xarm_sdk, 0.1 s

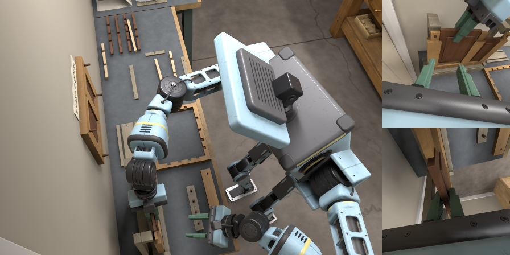R 608 69 255, 9 36 -93, -96 26 1, 13. L 515 159 279, 69 -50 -53, -59 -81 0, 44. Base. Camera 636 384 1374, -23 -43 -87, -88 47 0
right.set_servo_cartesian([607.8, 68.5, 254.7, 179.6, 21.6, -105.5])
right.set_gripper_position(103)
left.set_servo_cartesian([515.3, 159.1, 279.3, 179.8, -58.3, -35.7])
left.set_gripper_position(337)
base.move(0.0, 0.0, 0.0)

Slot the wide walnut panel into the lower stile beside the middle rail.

right.set_servo_cartesian([607.8, 68.5, 232.5, 179.6, 21.6, -105.5])
right.set_gripper_position(0)
left.set_servo_cartesian([514.9, 159.1, 279.5, 179.8, -58.3, -35.7])
base.move(0.0, -0.2, 0.0)
